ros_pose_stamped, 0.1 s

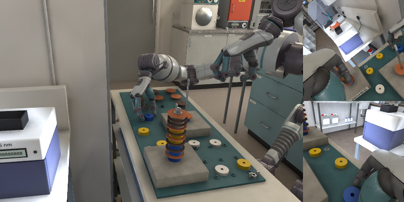R 735 -405 29, -5 42 -91, 99 13 0, 33, tips 21 21 153, 22 94 155, 8 54 93. L 675 -60 263, 0 0 -100, -85 53 0, 28, tips 25 -25 133, 25 -92 135, 8 -55 93. Camera 1363 349 506, -60 -70 -39, -77 64 3
right_pose: {position: {x: 0.7352, y: -0.4050, z: 0.0290}, orientation: {x: -0.645, y: -0.733, z: -0.144, w: 0.162}}
right_gripper: {position: 0.0331}
right_thumb: {thumb_x: 0.0213, thumb_y: 0.0208, thumb_z: 0.1532}
right_index: {index_x: 0.0216, index_y: 0.0943, index_z: 0.1546}
right_middle: {middle_x: 0.0083, middle_y: 0.0542, middle_z: 0.0929}
left_pose: {position: {x: 0.6747, y: -0.0605, z: 0.2625}, orientation: {x: 0.483, y: -0.875, z: -0.002, w: 0.001}}
left_gripper: {position: 0.0284}
left_thumb: {thumb_x: 0.0245, thumb_y: -0.0246, thumb_z: 0.1330}
left_index: {index_x: 0.0247, index_y: -0.0921, index_z: 0.1351}
left_middle: {middle_x: 0.0084, middle_y: -0.0545, middle_z: 0.0926}

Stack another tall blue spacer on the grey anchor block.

right_pose: {position: {x: 0.7350, y: -0.4049, z: 0.0286}, orientation: {x: -0.645, y: -0.733, z: -0.144, w: 0.161}}
right_gripper: {position: 0.0281}
right_thumb: {thumb_x: 0.0213, thumb_y: 0.0248, thumb_z: 0.1532}
right_index: {index_x: 0.0216, index_y: 0.0903, index_z: 0.1546}
right_middle: {middle_x: 0.0085, middle_y: 0.0543, middle_z: 0.0926}
left_pose: {position: {x: 0.6747, y: -0.0604, z: 0.2624}, orientation: {x: 0.483, y: -0.875, z: -0.002, w: 0.001}}
left_gripper: {position: 0.0285}
left_thumb: {thumb_x: 0.0246, thumb_y: -0.0245, thumb_z: 0.1329}
left_index: {index_x: 0.0247, index_y: -0.0920, index_z: 0.1351}
left_middle: {middle_x: 0.0085, middle_y: -0.0547, middle_z: 0.0920}
